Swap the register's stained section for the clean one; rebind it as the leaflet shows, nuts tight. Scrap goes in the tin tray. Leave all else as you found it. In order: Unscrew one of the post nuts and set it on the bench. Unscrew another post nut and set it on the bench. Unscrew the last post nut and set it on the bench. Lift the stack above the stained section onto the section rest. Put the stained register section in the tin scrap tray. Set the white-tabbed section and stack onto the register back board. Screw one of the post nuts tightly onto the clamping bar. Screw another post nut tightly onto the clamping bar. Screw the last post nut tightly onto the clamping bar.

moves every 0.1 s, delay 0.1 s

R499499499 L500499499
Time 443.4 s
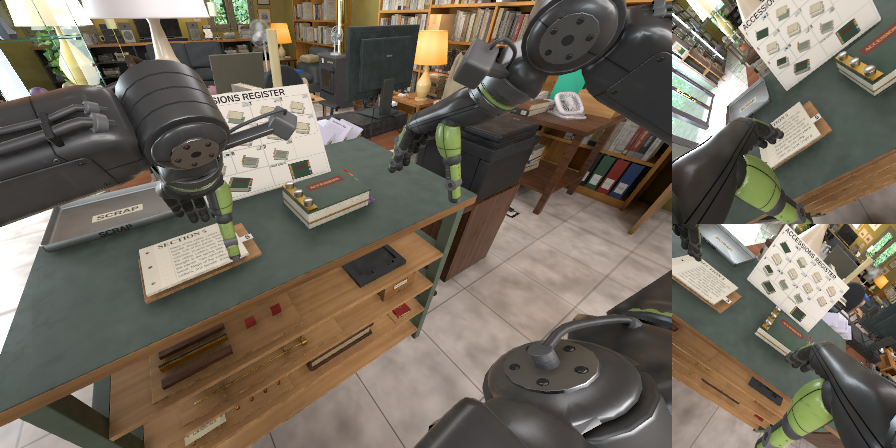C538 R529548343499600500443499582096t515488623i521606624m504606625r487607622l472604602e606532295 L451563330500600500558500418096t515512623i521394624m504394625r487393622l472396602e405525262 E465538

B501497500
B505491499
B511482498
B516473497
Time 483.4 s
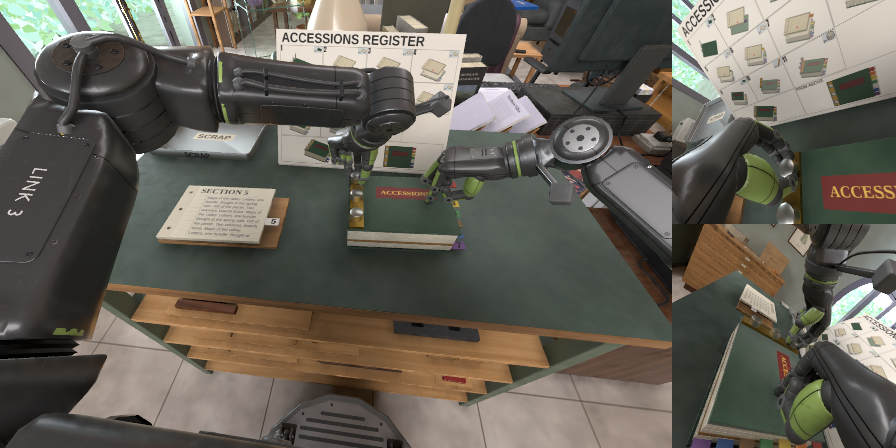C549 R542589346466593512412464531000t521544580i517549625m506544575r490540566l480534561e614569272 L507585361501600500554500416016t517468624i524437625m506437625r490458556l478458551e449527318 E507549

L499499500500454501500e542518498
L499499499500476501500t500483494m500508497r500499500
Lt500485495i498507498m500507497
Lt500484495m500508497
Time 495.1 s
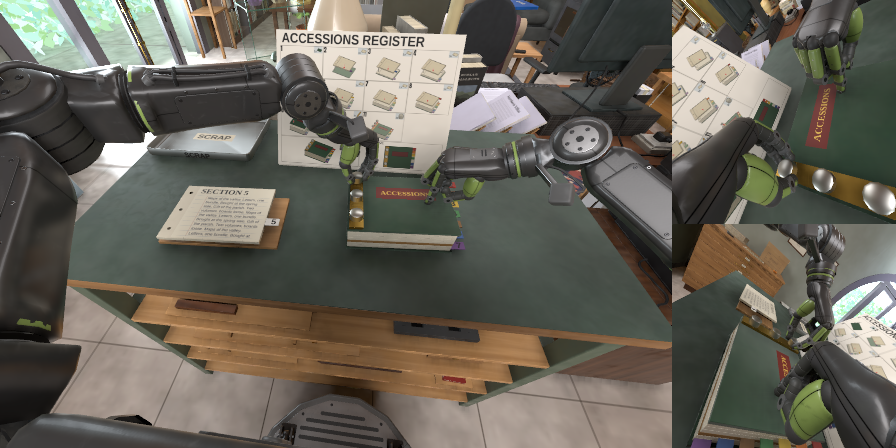C549 R542589346466593512412464531000t521544580i517549625m506544575r490540566l480534561e615569272 L506585360500600500432500427016t515468624i524438626m506435625r490459557l478459552e418531316 E507549

L499500500500449501500
L498500500500446501500
L498500500500444501500r499499499
L498500500500443501500e553493503
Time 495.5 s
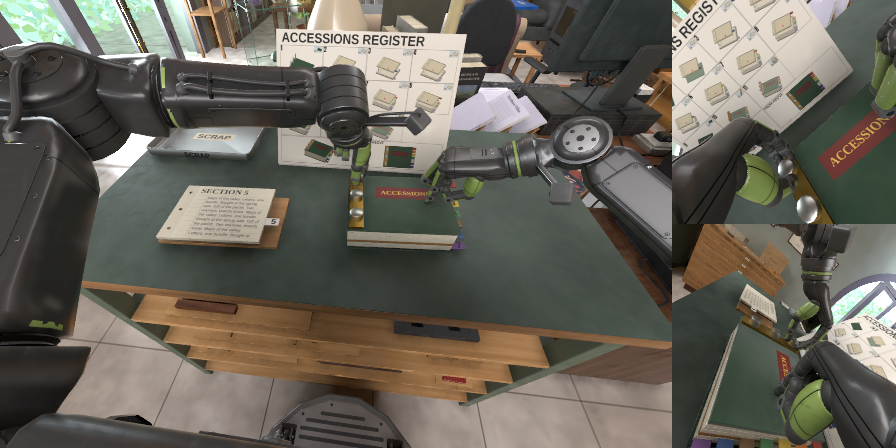C549 R542589346466593512412464531000t521544580i517549625m506544575r490540566l480534561e615569272 L507585361501600500500500400016t516468624i524438626m506436625r490458557l478458551e434528318 E507549

L498500500500443501500e556493499
L498500500500443501500
L498499500500445501500
L498499499500462501500
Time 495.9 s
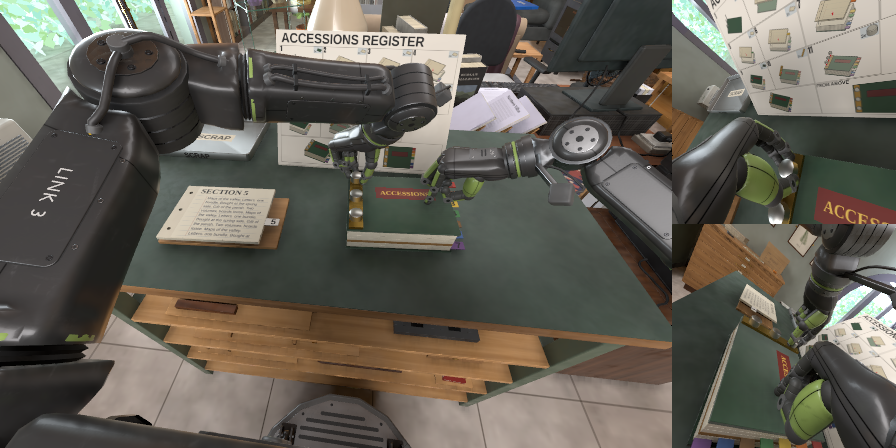C549 R542589346466593512412464531000t521544580i517549625m506544575r490540566l480534561e614569272 L507585361501600500575500434016t517468624i524439625m506437625r489457556l478458551e456529318 E507549

L498500499500484501500
hold
L498499499499500500500t499483494m500507497
hold
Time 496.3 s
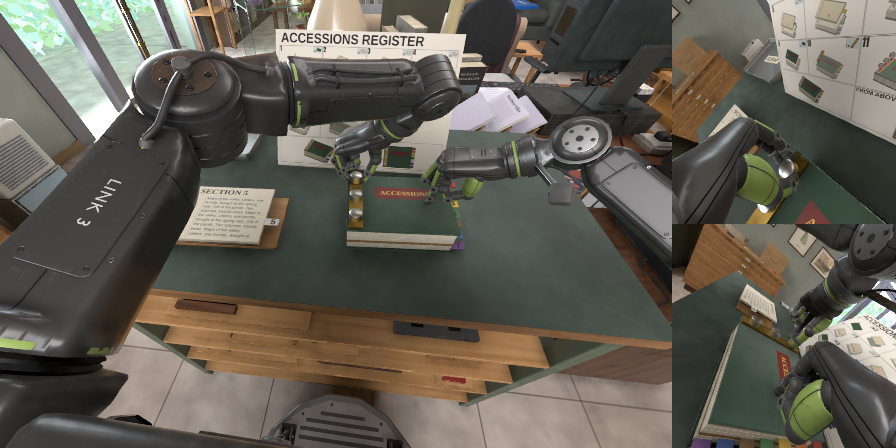C549 R542589346466593512412464531000t521544580i517549625m506544575r490540566l480534561e614569271 L506585361500600501589500455016t517469624i524439625m506437625r489457556l478458551e460531317 E507549

hold
L499499499500500500500
hold
hold
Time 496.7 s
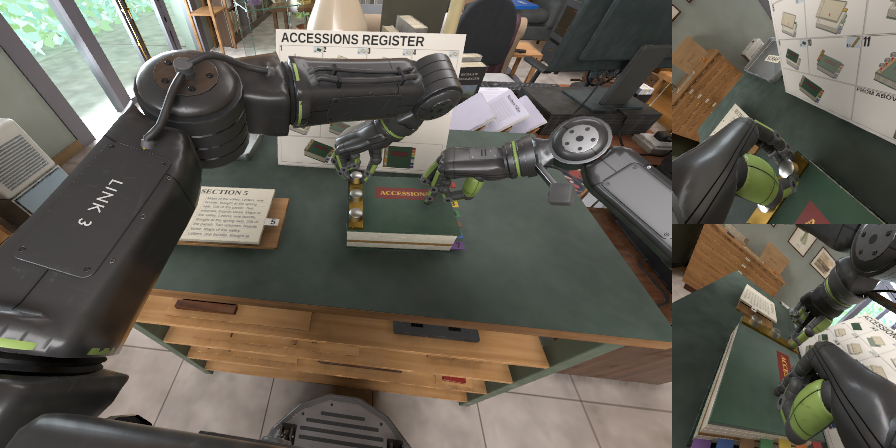C549 R542589346466593512412464531000t521544580i517549625m506544575r490540566l480534561e614569271 L507585361500600500590500456016t517469624i524439625m506437625r489457556l478458551e460531317 E507549

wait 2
L498499499500502500500t499491498i499504499m500503499
L498500499500504500500t501500500i500501500m500501500e495504502
L498500499500509499500t500502500i500498500m500498500e491501503
L498500499500518499500t500504500i500496500m500496500
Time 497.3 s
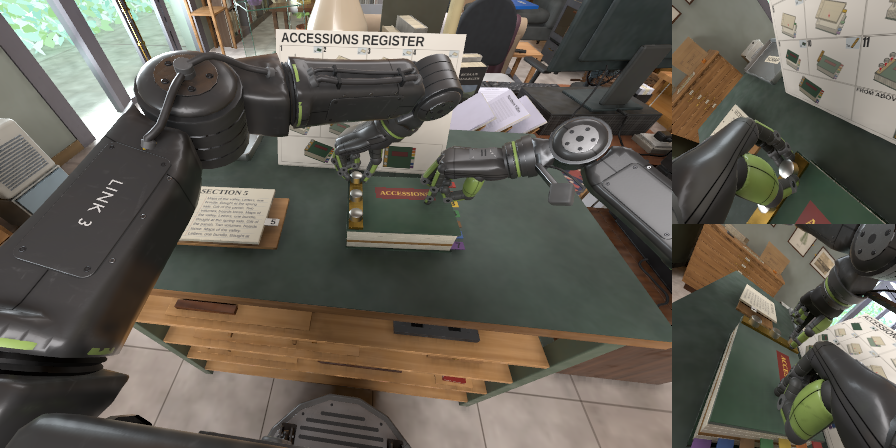C549 R542589346466593512412464531000t521544580i517549625m506544575r490540566l480534561e614569271 L506585361499600500588501453018t517470624i524438626m506437625r489457556l478458551e458531318 E507549

L499499500500534500500i500496500m500495500e470487501
L499499499499548500500m500498500
L499499499499555500500t499501500i500497500r500502502l500501501
L499500499500555499500t498501500m501500500r501503504l501502505e448498499
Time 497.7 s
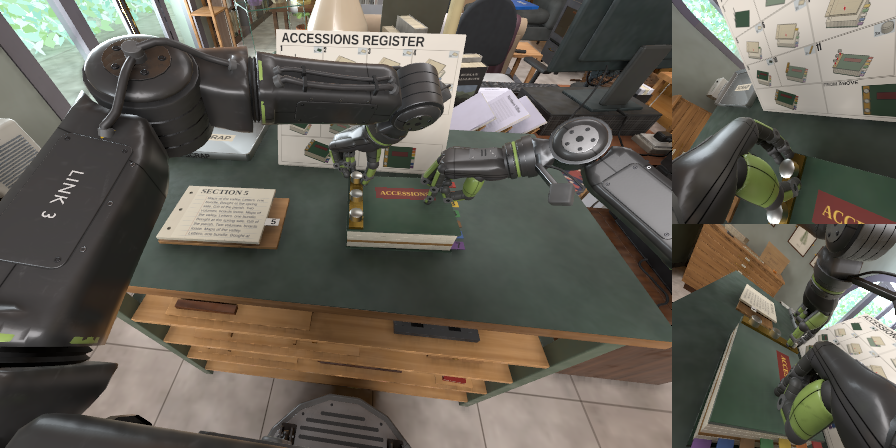C549 R542589346466593512412464531000t521544580i517549625m506544575r490540566l480534561e614569272 L506585361499600500549500413026t517474624i524434626m506433625r489457556l478458551e442528319 E507549

L499499499500556499500m500499500r500502506l500501504
L499499499500555499500l500500504e453509496
L499499500500551499500r500500503l501501504
L499499500500547499500r500500502l501501504e470509495
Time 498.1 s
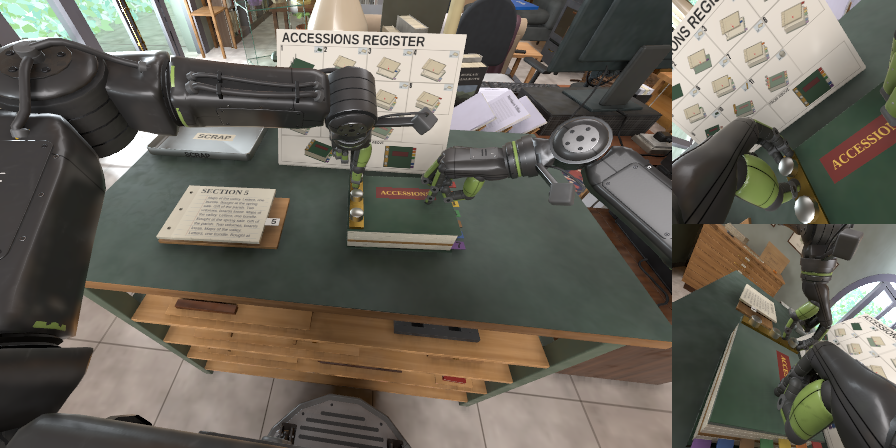C549 R543589346466593512412464531000t521544580i517549625m506544575r490540566l480534561e615569272 L506585360499600500470500405028t515474624i524432626m506432625r490460562l478460556e423530317 E507549

L499499500500544499500r500500502
L499498501500542499500r500500502
L499499501499541499500r500500502e493517501
L500499501499541499500
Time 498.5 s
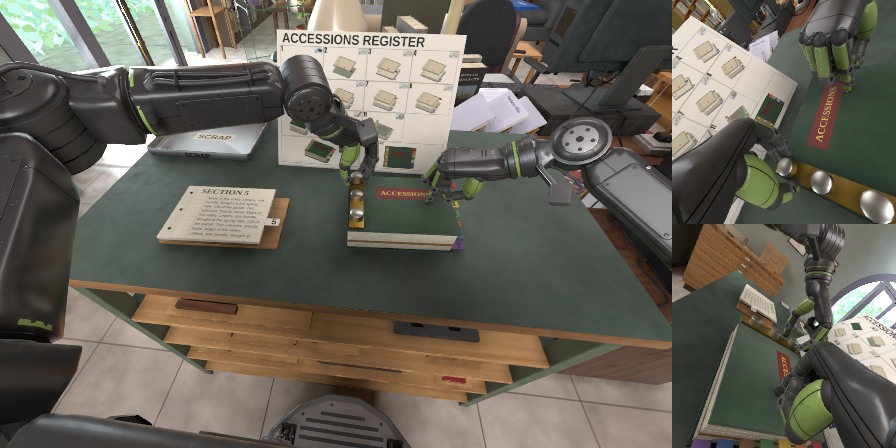C549 R543589346466593512412464531000t521544580i517549625m506544575r490540566l480534561e615569272 L506586360499600500418499442028t515474624i524432626m506432625r490460565l479461559e417536317 E507549

L500498501500541499500m501501500
L499499501500542499500
L499499501500546500500e531515509
L500500501501551500500
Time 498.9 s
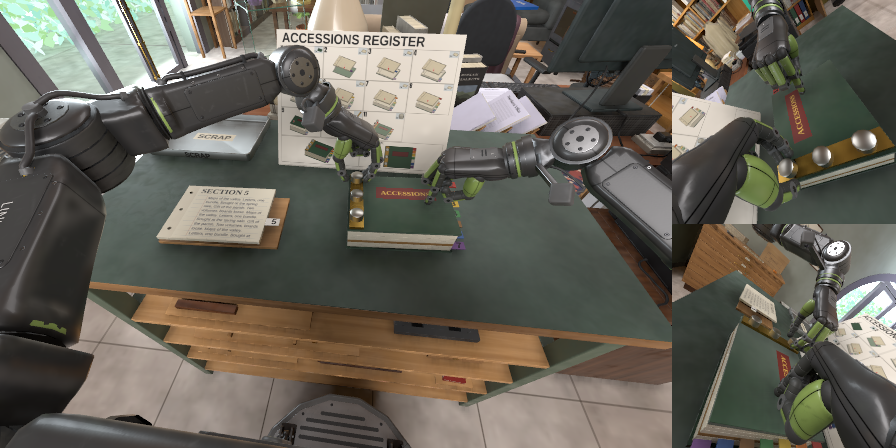C549 R543589346467593512412464531000t521544580i517549625m506544575r490540566l480534561e615569271 L506585361500600500400500501028t515474624i524432626m507432625r490460566l479461559e425545320 E507549

L500499501501548499500
L500500501500543500500
L499500501501537501500
L500499500501522501500
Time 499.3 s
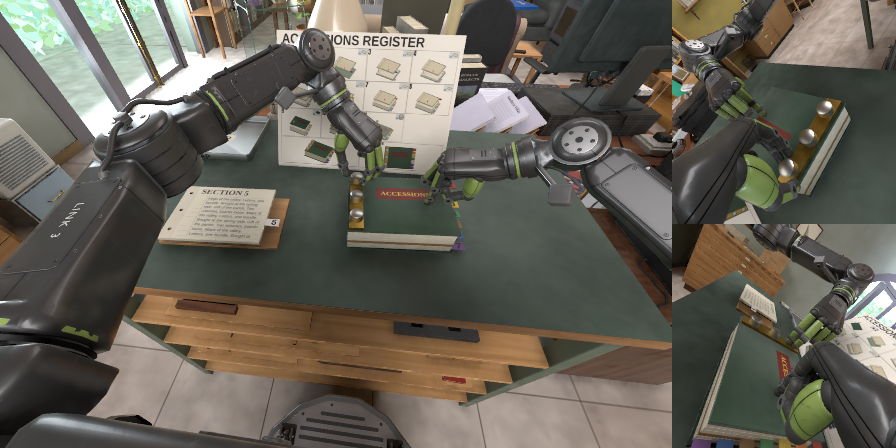C549 R543589346466593512412464531000t521544580i517549625m506544575r490540566l480534561e615569271 L506586361501600500423501564028t515474624i524432626m507432625r490460566l479461559e448546321 E507549

L499499500
L498499501500501501500
hold
hold
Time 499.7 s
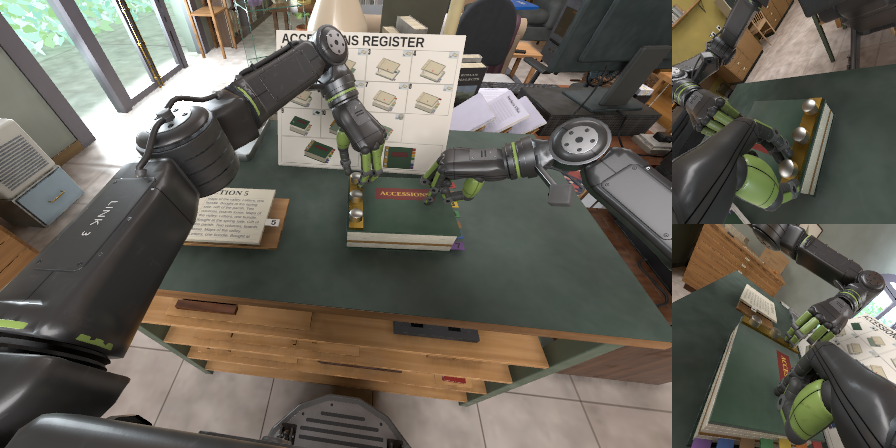C549 R542589346466593512412464531000t521544580i517549625m506544575r490540566l480534561e615569271 L506586361500600500432500573028t515474624i524432626m507432625r490460566l479461559e451545321 E507549

L499500500t500495500i500506500m499505500
L499500500501499500500
Lt500495500i499507500m500505500
L498500500500497500500t500496500i499501499m500499500
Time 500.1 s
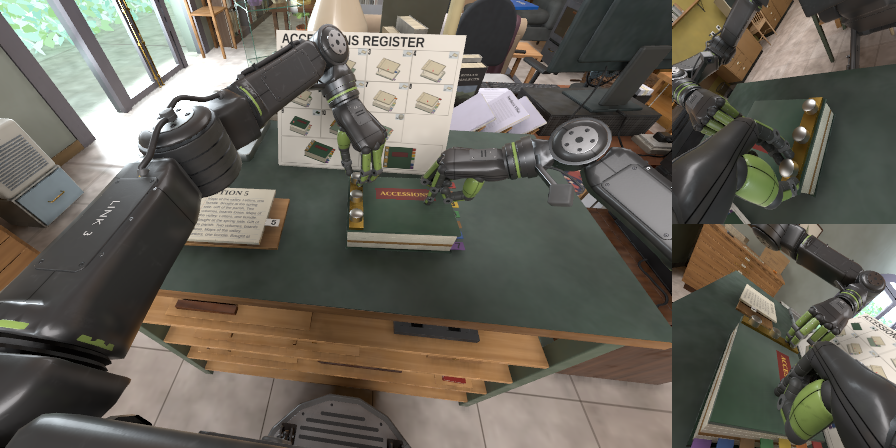C549 R542589346466593512412464531000t521544580i517549625m506544575r490540566l480534561e615569271 L506586361500600500432500573021t515471624i524435626m506435625r490460566l479461559e451545321 E507549

L498500500500492500500t500497499i499505499m500502499
L498500500500485500500t501490497i499508498m500506498r500499498l500500499e473500501
L499500499500471500500t502484495i498511497m500510497r500500497l501500497
L499500499500458500500t502483494i498511496m500510496r500500497
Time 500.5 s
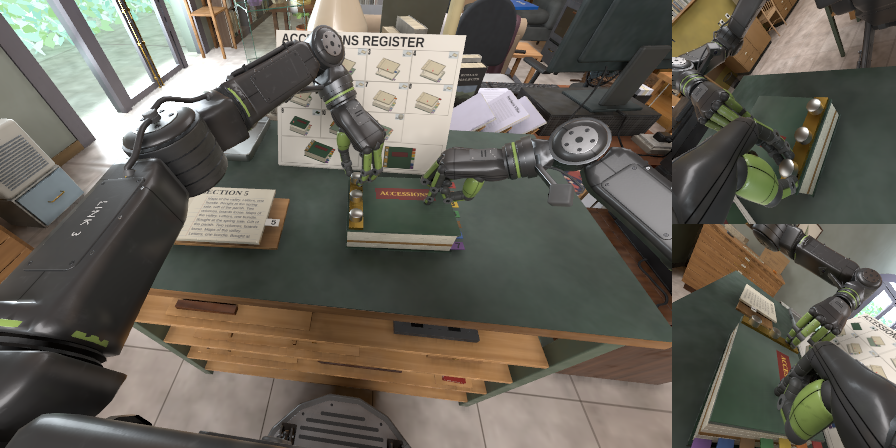C549 R542589346466593512412464531000t521544580i517549625m506544575r490540566l480534561e615569272 L506585361499600500420499560018t515469624i524437626m506436625r490460564l478461559e440545322 E507549

L499499498500452499500r500500497l501499497e443497493
L499499498500451499500t503483494r500500497e452484490
L499500498500453499500l500500498
L499500498500457499500r500499497l500500498e476475490
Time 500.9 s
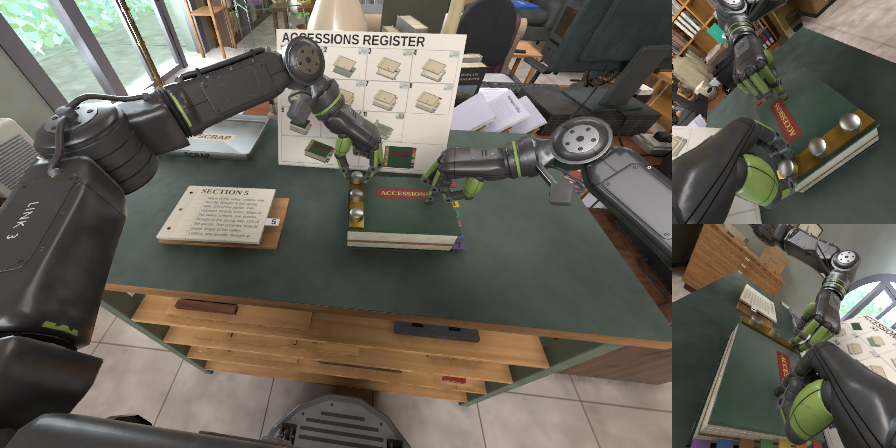C549 R543589346466593512412464531000t521544580i517549625m506544575r490540566l480534561e615569271 L506585361499600500400499495017t514469624i524437625m507437625r490460561l479460555e420540318 E507549

L499500498500459499500
L500500498500461500500t504484495r500499497l500499498
L500500498500461500500
L500501499500461500500e512480498
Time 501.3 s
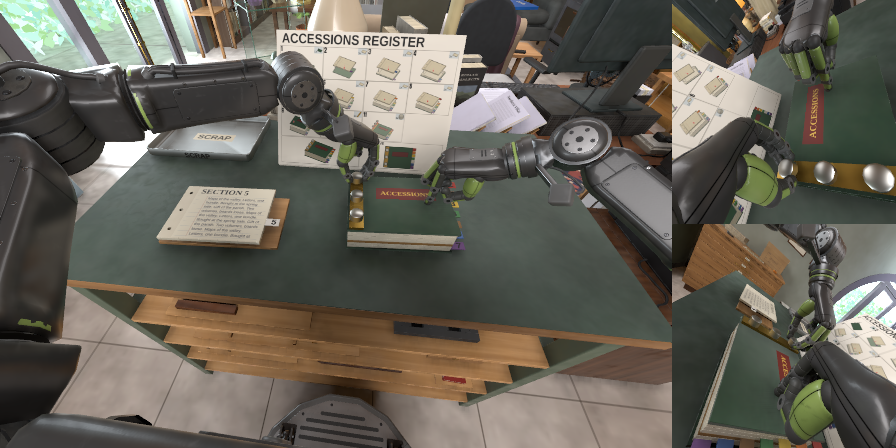C549 R543589346466593512412464531000t521544580i517549625m506544575r490540566l480534561e615569271 L506585361500600500421500439017t514468624i524437625m507436625r490459558l478459553e418529315 E507549

L499501499500458501500t505484495m499509496r500499499l500499499e516498504
L499500499500452501500e525505508
L500500499500447500500
L500500499500444501500i498511497r499499499l500500499
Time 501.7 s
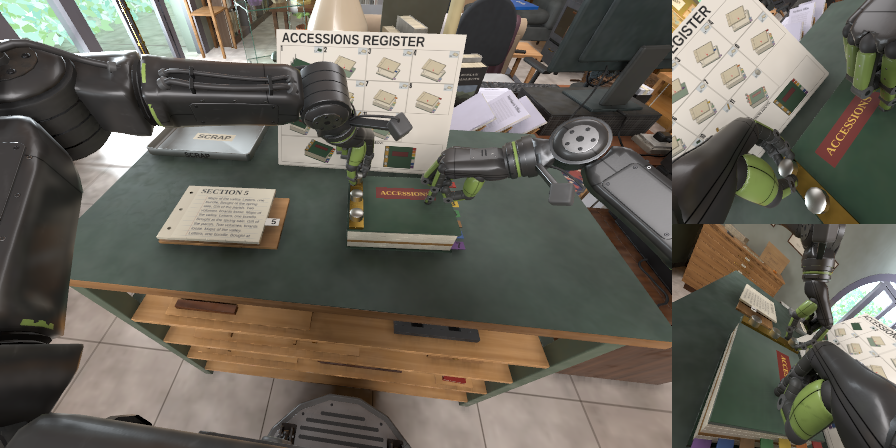C549 R543589346466593512412464531000t521544580i517549625m506544575r490540566l480534561e615569271 L507585360501600500476500403017t516468624i524437625m506437625r490458556l478458551e428528317 E507549

L500500500500444501500
L500500500500444501500e555495500
L499500500500443501500
L500499500500443502500
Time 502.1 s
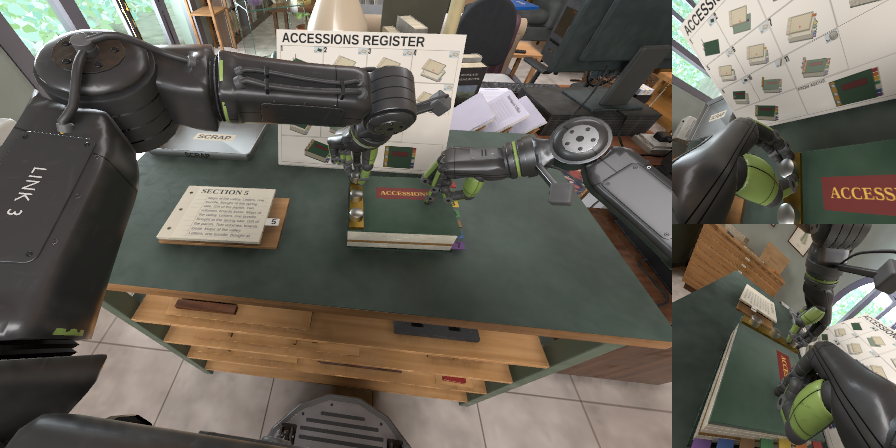C549 R543589346466593512412464531000t521544580i517549625m506544575r490540566l480534561e615569272 L507585361501600500556499417017t516469624i524437626m506438624r489457556l478458551e450527318 E507549

L500499500500456501500t501483495m500507498e540519498
L499500499500479501500
hold
L499500499500500500500
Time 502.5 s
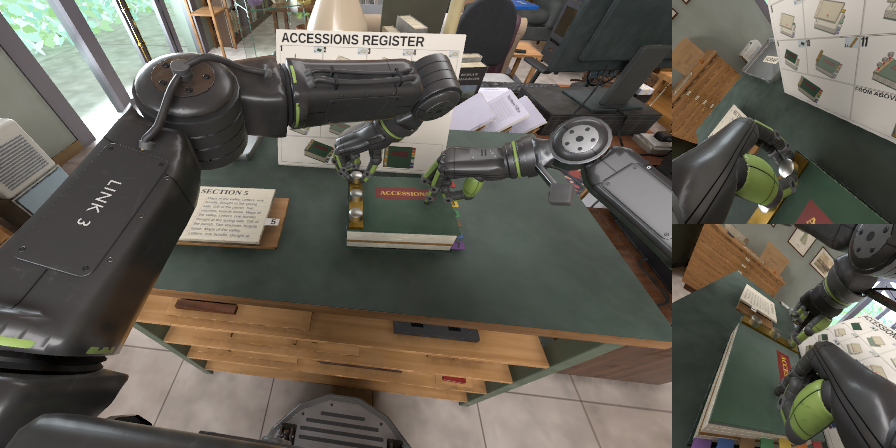C549 R542589346466593512412464531000t521544580i517549625m506544575r490540566l480534561e614569272 L507585361500600500589500454017t516469624i524437626m506437625r489457556l478458551e460532317 E507549

hold
hold
Lt501491498i499505499m500504499
L499500499500502500500t500501500i500501500m500501500
L499500499500508500500t500502500i500498500m500498500
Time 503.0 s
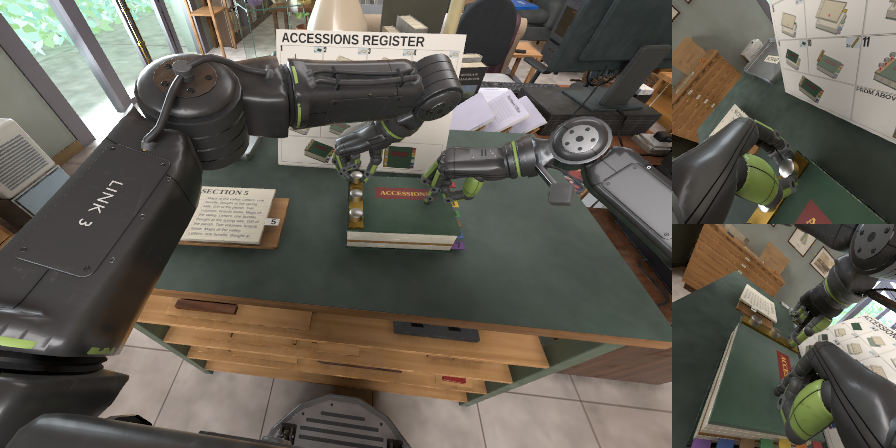C549 R542589346466593512412464531000t521544580i517549625m506544575r490540566l480534561e614569272 L507585361500600501589500454018t516469624i524436626m506437625r489457556l478458551e460532317 E507549

L499500500500517500500t500504500i500496500m500496500
L499500500500533500500t500504500m500496500
L499499500499548500500t500503500m500497500e457488502
L498499499499555499500t500501500i500498500
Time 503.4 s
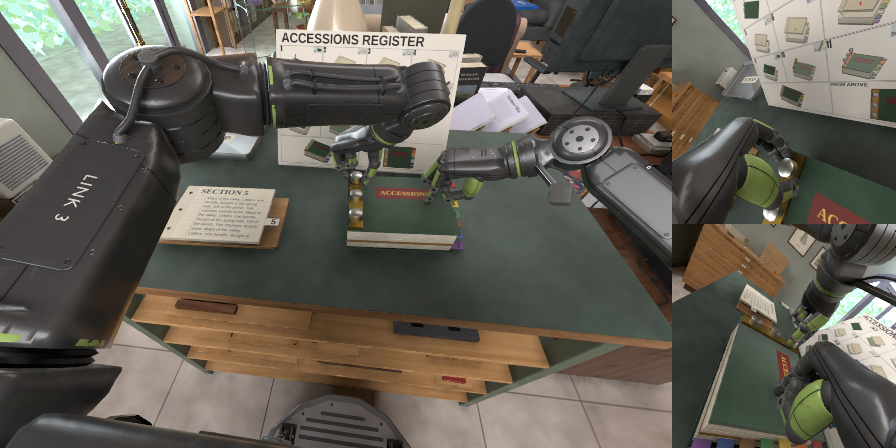C549 R542589346466593512412464531000t521544580i517549625m506544575r490540566l480534561e614569272 L507585361499600500558500418026t516474624i524433626m506433625r489457556l478458551e448529319 E507549

L498499499500555499500r501503503l500501501
L498499499500555499500i499500499r500502506l501502505e449504497
L499499500500555499500t499500500r500501505
L499499500500552499500r500500503l501502504e460511495
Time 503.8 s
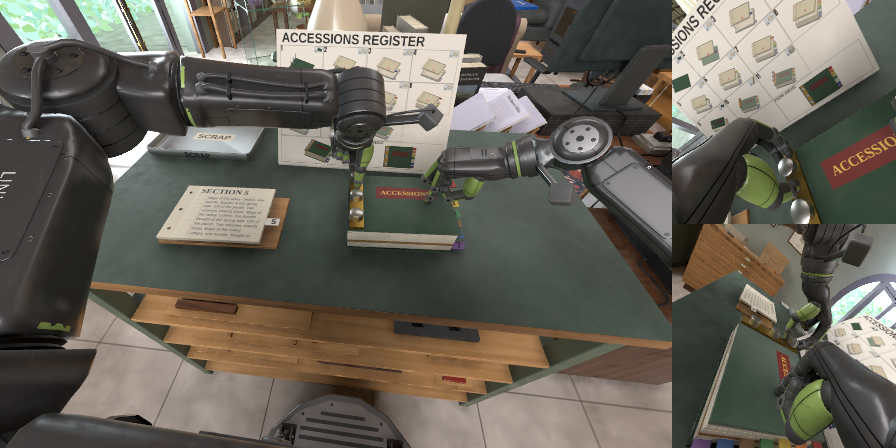C549 R543589346466593512412464531000t521544580i517549625m506544575r490540566l480534561e615569272 L507585360499600500479500402027t516474624i524432625m506432625r490460561l478460555e426530318 E507549

L498500500500548499500r500500502l501501504e470509495
L499499500500545499500r500500502
L499499501500542499500r500500502l500499503
L499499501500541499500r500500502
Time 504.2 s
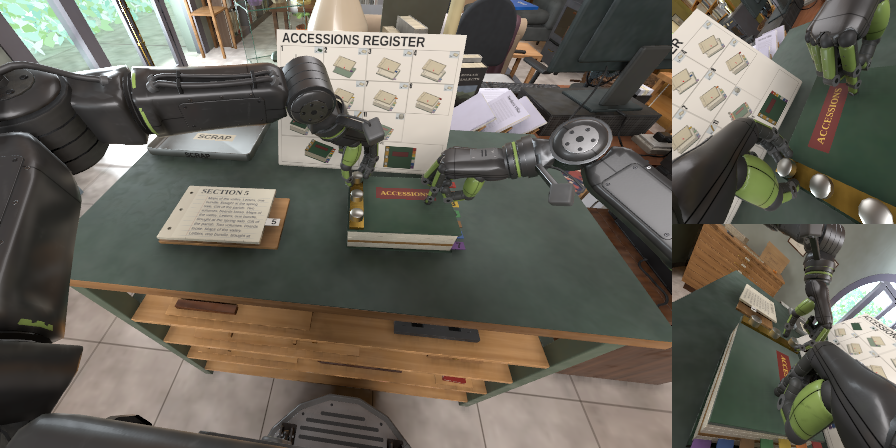C549 R543589346466593512412464531000t521544580i517549625m506544575r490540566l480534561e615569272 L506585360499600500427500432027t515474624i524432625m506432625r490460563l479461558e418533316 E507549

L498499501500541500500r500500502e503518504
L499499501500541500500r500500502
L500499501500542499500e522516509
L499500501500547500500
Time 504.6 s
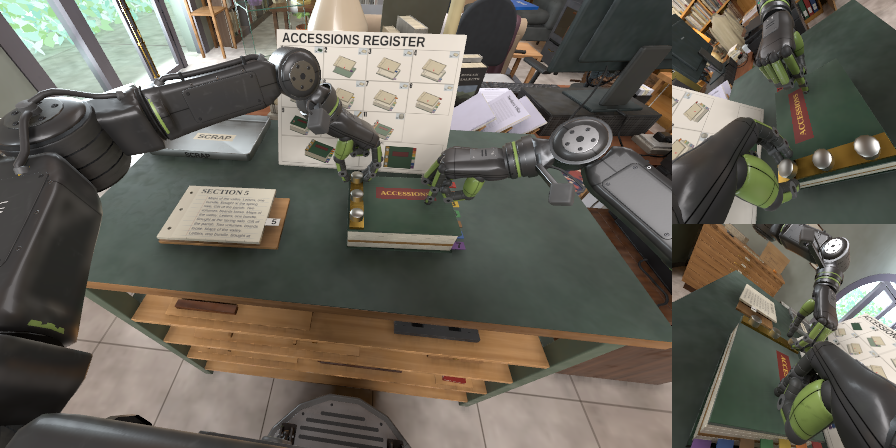C549 R543589346467593512412464531000t521544580i517549625m506544575r490540566l480534561e615569271 L506585361500600500400500494027t515474624i524432625m506432625r490460566l478461560e421544319 E507549

L499499502500550500500
L500500501500548500500
L500500501501543500500
L499499501501535500500
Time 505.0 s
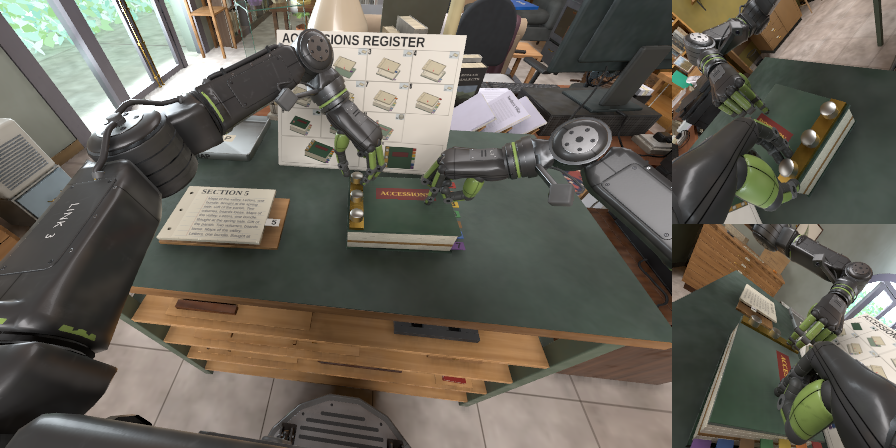C549 R542589346466593512412464531000t521544580i517549625m506544575r490540566l480534561e615569271 L506586361501600500420500560027t515474624i524432625m506432625r490460566l478461560e442547322 E507549

L499499500500520501500
L499499499500508501500
hold
hold
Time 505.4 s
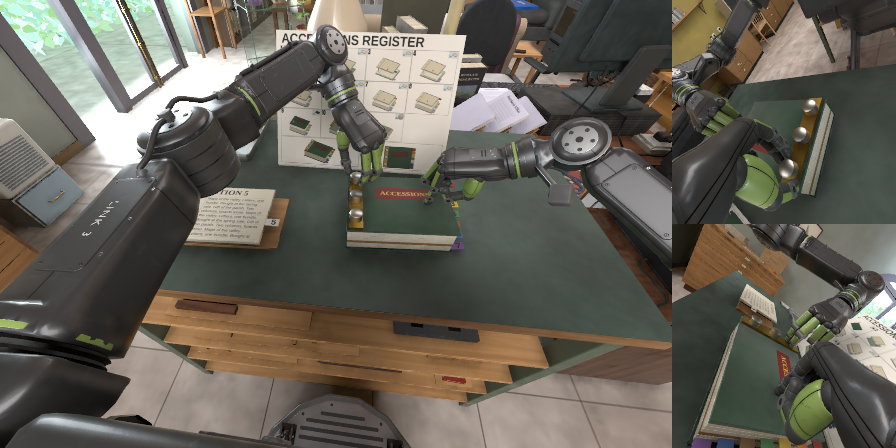C549 R542589346466593512412464531000t521544580i517549625m506544575r490540566l480534561e615569271 L506585361501600500432501574027t515474624i524432625m506432625r490460566l478461560e451546321 E507549

L499500500501499501500t500495500i500504500m500505500
L499500500
L498500500500498500500t500495500i500504500m500505500
L498500500500497500500t500496500i500504500m500500499
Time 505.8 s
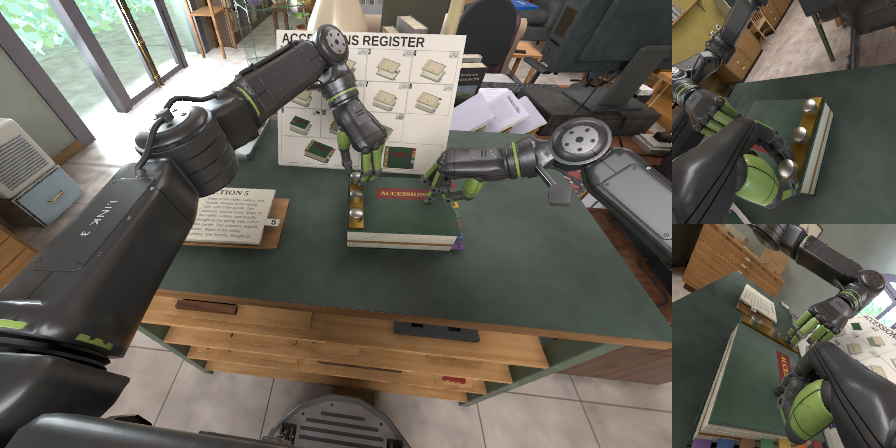C549 R542589346466593512412464531000t521544580i517550625m506544575r490540566l480534561e615569271 L506586361500600500431500573020t515470624i524435625m506435626r490460566l478461560e450546321 E507549

L498500500500493500500t500496499i500501500m500504499
L498500500500485500500t501490497i499504499m500507497r500500498l501500498e474500501
L499499499500470500500t502484494i499507497m500511496r500500497
L499499499500458500500t502484494i499508497l501500497
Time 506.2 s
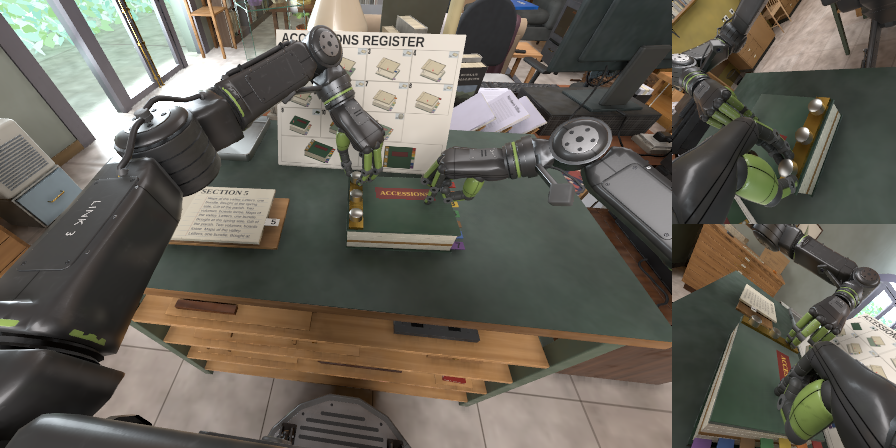C549 R542589346466593512412464531000t521544580i517550625m506544575r490540566l480534561e614569271 L506585361499600501415499553017t515468624i524437625m506435625r490460564l479460558e439546322 E507549

L499499499500453499500t502483495i499508498m499512496r500500497e444496492
L499499498500451499500t502484495r500500497l500500498
L499499498500452499500i498508498l500500498e464476489
L500499498500456499500r500500497l500500498
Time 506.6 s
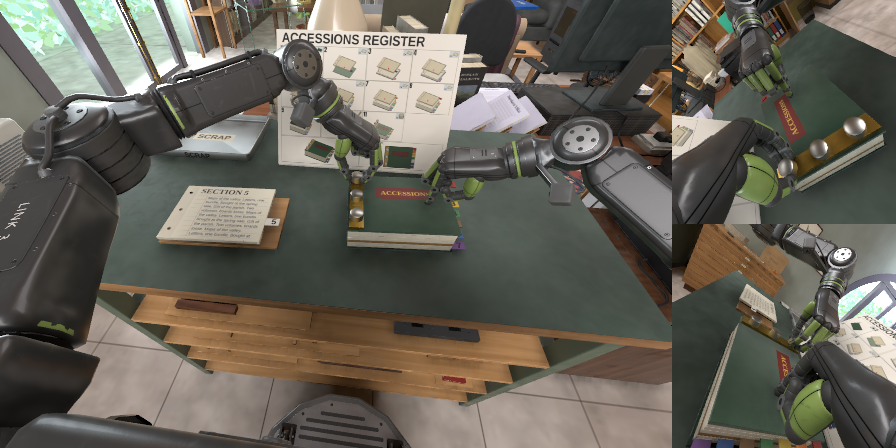C549 R543589346466593512412464531000t521544580i517549625m506544575r490540566l480534561e615569271 L506585361499600501401499486016t515467624i524437625m505436625r490460561l479460555e420541318 E507549

L500499498500458500500
L500500499500460500500r500499497l500499498
L499500499500461500500
L499500499500461500500e511483499
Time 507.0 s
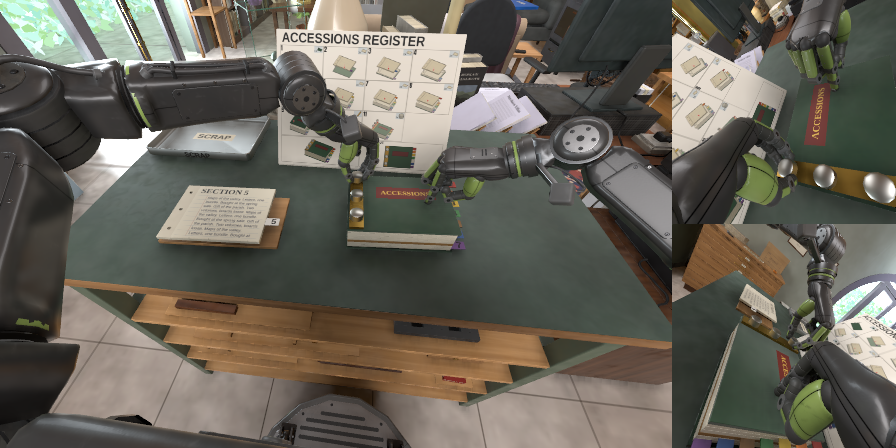C549 R543589346466593512412464531000t521544580i517549625m506544575r490540566l480534561e615569272 L506585361500600500426500432016t515467624i524437625m505436626r490459558l478459553e418529315 E507549

L499500499500457501500r500499498l500499498e516500505
L500500499500450501500e527506509
L500500500500446500500
L500500500500445501500i498509497r499498499
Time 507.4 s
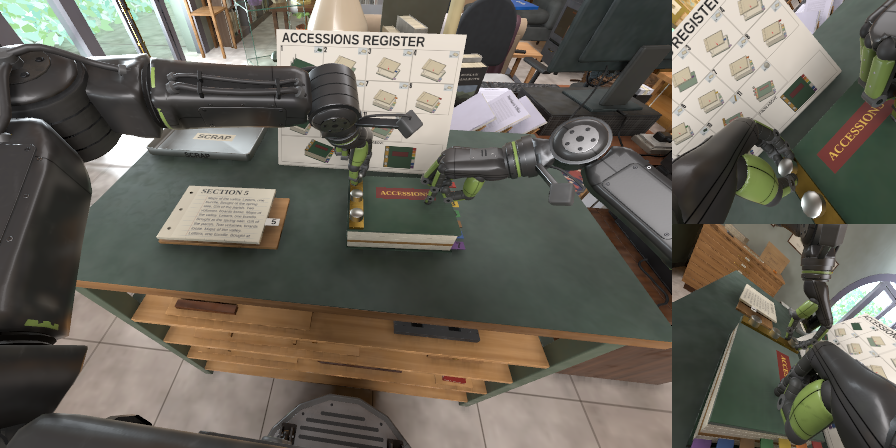C549 R543589346466593512412464531000t521544580i517549625m506544575r490540566l480534561e615569271 L507585360501600500488500401016t516467624i524437625m505437626r490458556l478459551e428529318 E507549

L500500500500444501500e553493503
L500500500500444501500e556492499
L499500501500444501500
L499499501500445501500
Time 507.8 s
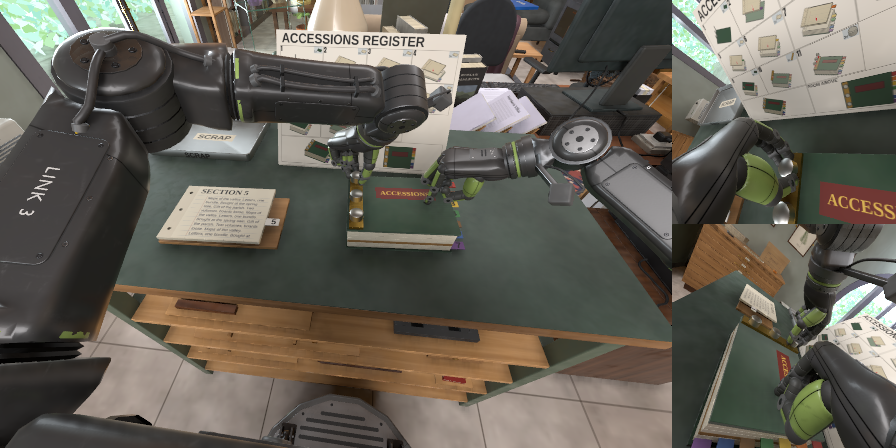C549 R542589346466593512412464531000t521544580i517550625m506544575r490540566l480534561e614569272 L507585361501600500566499425016t516468624i524437625m505437625r490457556l478458551e450527318 E507549

L499498500500459501500t500484494m501508496
L499497499500481501500
hold
hold
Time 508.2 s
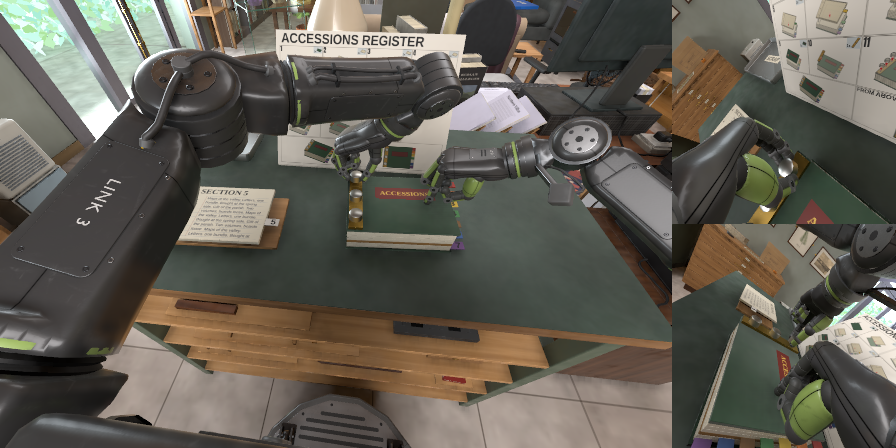C549 R542589346466593512412464531000t521544580i517550625m506544575r490540566l480534561e614569272 L506585360500600500589500455016t516468624i524437625m506437625r490457556l478458551e460531317 E507549

L499499500
hold
hold
L497495501500505500500
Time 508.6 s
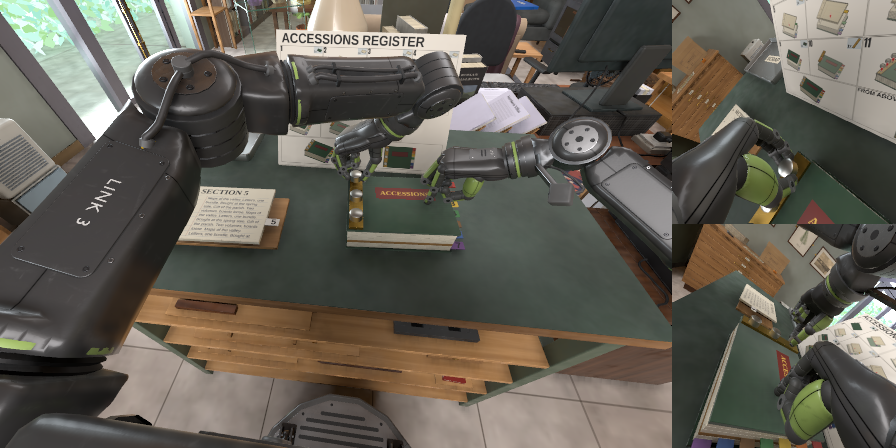C549 R542589346466593512412464531000t521544580i517549625m506544575r490540566l480534561e614569272 L506585361500600500589500455016t515468623i524437625m506437625r490457556l478458551e460530317 E507549

L493489502500512500500e486484498
L486488505500522499500e471478499
L480494508500532499500e456484501
L476500510500538500500e446495502
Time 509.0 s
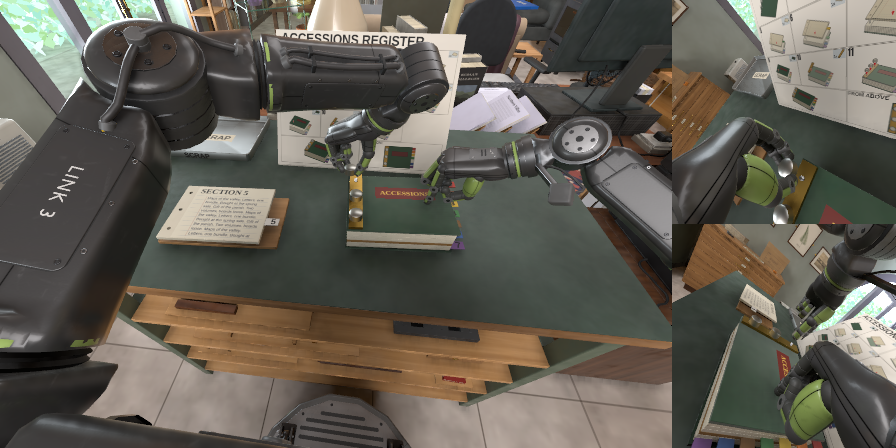C549 R542589346466593512412464531000t521544580i517550625m506544575r490540566l480534561e614569272 L501581363500600500570500429016t515468623i524437625m506436625r490457556l478458551e448524317 E507549

L475503510500540500500e442503500
L475507511500540499500
L473512513500540499500
L471516515500539500500
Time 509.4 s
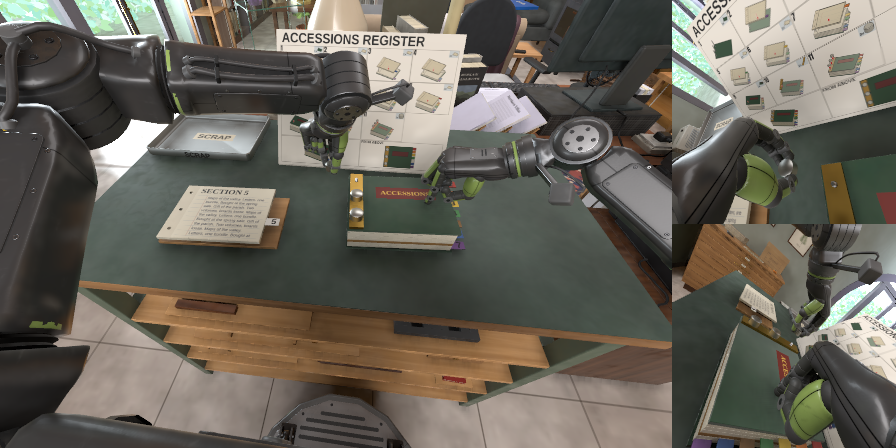C549 R543589346466593512412464531000t521544580i517549625m506544575r490540566l480534561e615569272 L491584368500600500517500401016t515468623i524437625m506436625r490457556l478458551e423527316 E507549

L469520516500539500500e449520488
L469523517500539499500e456522487
L470522516500537499500e465523488
L475520514500531499500e476521491
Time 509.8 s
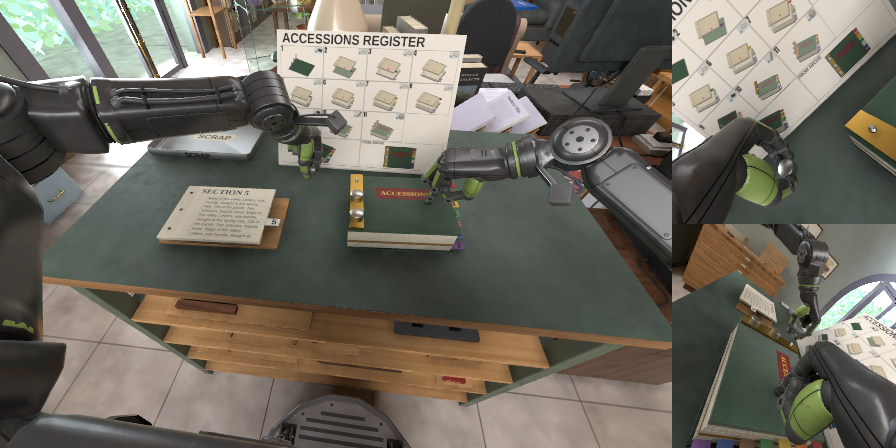C549 R543589346466593512412464531000t521544580i517549625m506544575r490540566l480534561e615569271 L478594375499600500460500408016t515468623i524437625m506436625r490457556l478458551e404536311 E507549

L483518510500522499500
L491517505500513500500
L497515501501506500500
L500510500
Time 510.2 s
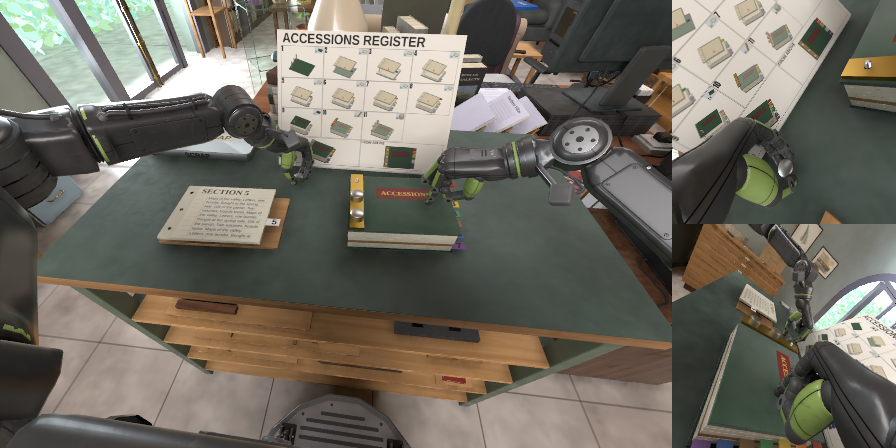C549 R543589346467593512412464531000t521544580i517549625m506544575r490540566l480534561e615569271 L473602378500600500440500420016t515468623i524437625m506436625r490457556l478458551e400543310 E507549

L500504500500501500500
hold
hold
Lt501487497i499507498m500507498
Lt500495499i500503499m500503499
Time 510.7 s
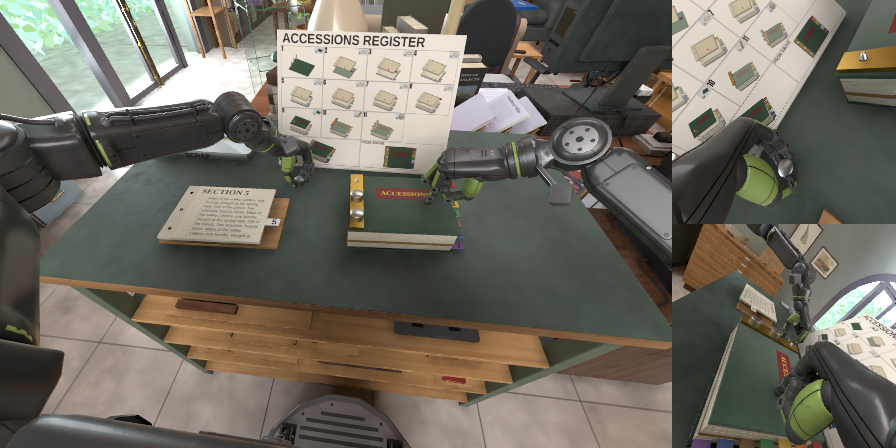C549 R543589346467593512412464531000t521544580i517549625m506544575r490540566l480534561e615569272 L473603378500600501439501420016t515468623i524437625m506437625r490457556l478458551e400543310 E507549

Lt500501500i500499500m500499500
Lt500503500i500497500m500497500
Lt500505500i499495500m500495500
Lt500508500i499493500m500493500r500501502l500500502
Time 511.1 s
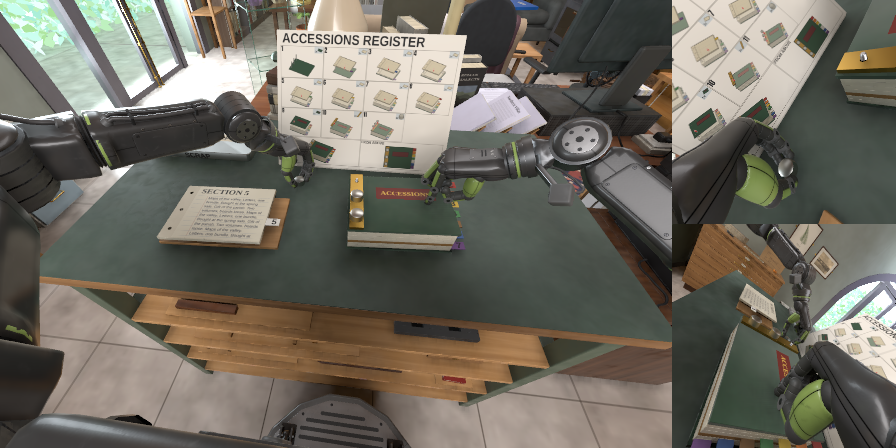C549 R543589346467593512412464531000t521544580i517549625m506544575r490540566l480534561e615569272 L473602378500600501439501420019t515469624i524435625m506435625r490457556l478458551e400543310 E507549

Lt500509500i499493500m500493500r500502506l500501504
Lt500509501i500497500r500502504l501503504
Lt500507501m500497500r501503504l501502505
Lt500504501m500499501r500501506l501501505
